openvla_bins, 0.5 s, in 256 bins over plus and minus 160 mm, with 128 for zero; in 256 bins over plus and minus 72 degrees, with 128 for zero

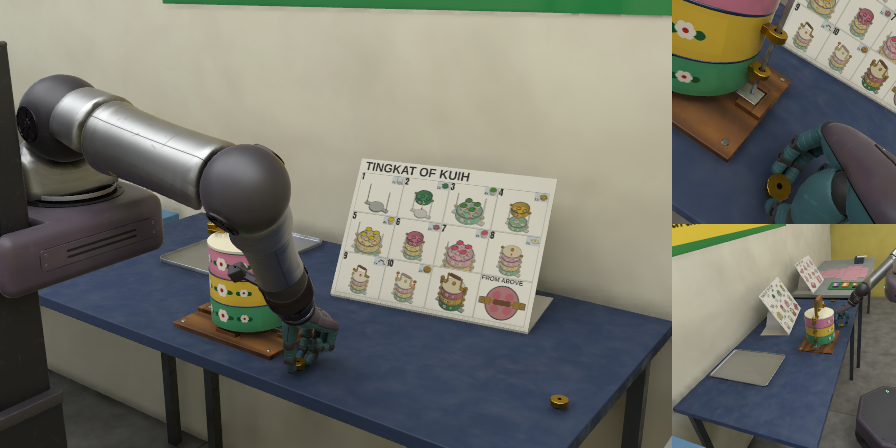R -64 235 1406, -14 92 38, 52 -26 82, 22, tips 15 27 124, 24 65 125, 6 65 125, -10 40 66, -22 39 59. Base. Camera 659, -1 -95 -30

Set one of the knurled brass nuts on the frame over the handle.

128 106 122 128 127 128 14 129 133 126 128 124 127 128 123 126 128 128 124 129 128 125 128 128 128
